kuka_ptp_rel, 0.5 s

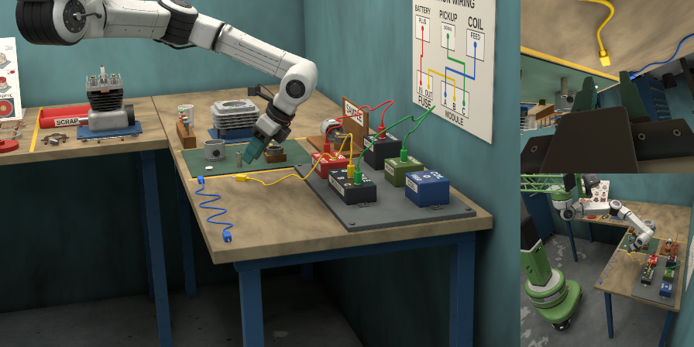R joints -41 83 115 71 -83 -100 13, 775 133 70, -42 42 -81, -71 -70 0, 32. Torso joints 458. Base. Camera 144 -1731 631, 32 90 -30, 94 -35 -5

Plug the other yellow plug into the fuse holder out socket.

PTP_REL {A1 -0.90, A2 -3.51, A3 2.68, A4 -1.98, A5 2.66, A6 3.33, A7 0.40}
SET_torso({t1 1.2})
